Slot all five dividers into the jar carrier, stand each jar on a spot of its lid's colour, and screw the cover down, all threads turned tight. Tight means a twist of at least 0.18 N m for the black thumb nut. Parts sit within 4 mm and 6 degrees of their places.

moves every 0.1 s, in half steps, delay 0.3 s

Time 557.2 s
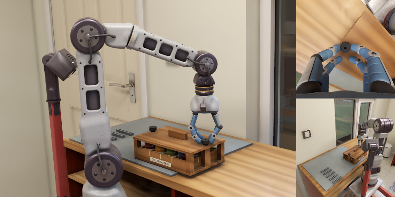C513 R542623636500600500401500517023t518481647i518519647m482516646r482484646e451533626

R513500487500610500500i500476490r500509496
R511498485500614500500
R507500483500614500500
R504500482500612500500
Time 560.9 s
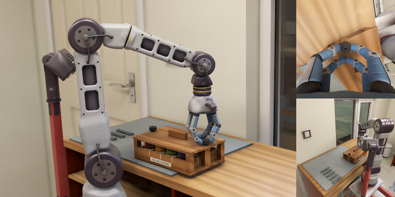C513 R539623636500600500406500466022t518481647i518519647m482507642r482494642e449533625

R489500488500400500500t500493500i500506500m500511502r500489502
R490500486500388500500t500491500i500508500m500514503r500485503
R493500483500386500500t500496500i500505500m500513503r500486503
R495500482500386500500i500501500m500509503r500491502
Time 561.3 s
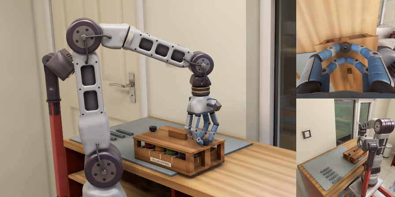C513 R538623635500600500419500442026t518479646i518521647m482508642r482492643e448533625

R500500481500386500500t500502500m500506502r500495501
R504500482500386500500r500497501
R509500486500386500500
R511500487498388499500
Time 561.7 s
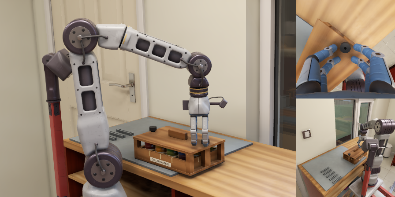C513 R536623631500600500497500400039t518472647i518528647m482523646r482477646e446533625

R514500488498388499500
R516500490500386500500
R516500495500386500500
R517500499500386500500
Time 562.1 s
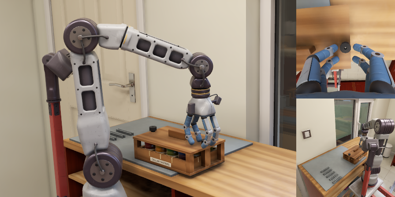C513 R538623628500600500572500431037t518473647i518527647m482526647r482474647e447533626

R518500502500386500500
R517500506500386500500
R514500509498388499500
R513500513498388499500
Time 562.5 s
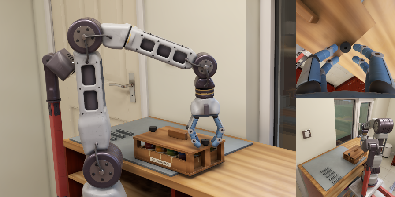C513 R541623627500600500600500508037t518473647i518527647m482526647r482474647e450533626

R510500516500386500500
R507500517500386500500
R503500518500386500500
R501500517500386500500
